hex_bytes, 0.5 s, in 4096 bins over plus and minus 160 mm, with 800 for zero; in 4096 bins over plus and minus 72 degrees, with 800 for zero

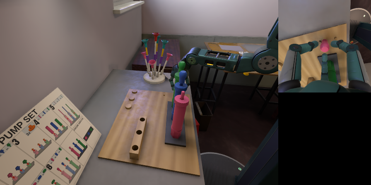R 215 491 731, 0 100 0, 56 0 -83, 42, tips 0 -29 152, 25 14 152, -26 15 152. Base. Camera 549, -1 56 83, 100 2 0

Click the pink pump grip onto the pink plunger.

7FE803854800800800D078008497FF7BE7DA80082B7E0800800800800
